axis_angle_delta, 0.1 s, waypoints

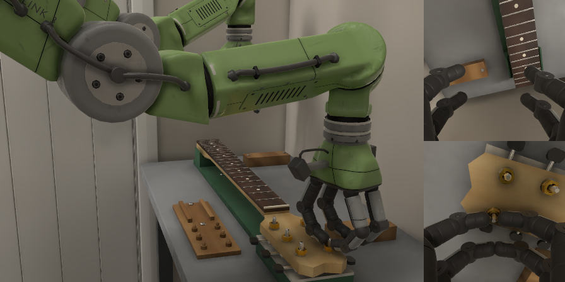R 474 -124 914, 0 0 -100, -33 94 0, 7, tips 18 -12 131, 18 12 131, -18 6 130, -18 -6 130. L 482 412 1015, 0 0 -100, -97 26 0, 66, tips 19 41 146, 18 -41 146, -18 -41 146, -18 41 146. Base. Camera 159 -706 1222, 22 94 -24, 97 -23 0

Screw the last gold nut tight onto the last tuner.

right position: 0.1 -0.7 -0.1; rotation: 0.00 0.01 -1.00 24.8; gripper: 0.0; thumb: 0.0 0.7 -0.4; index: 0.0 -1.2 -0.6; middle: 0.0 -0.7 -0.4; ring: 0.0 0.7 -0.4
left position: 0.0 0.0 0.0; gripper: 6.6; thumb: 0.0 0.0 0.0; index: 0.0 -0.1 0.0; middle: 0.0 -0.1 0.0; ring: 0.0 0.1 0.0
base: 0.1 0.1 0.0
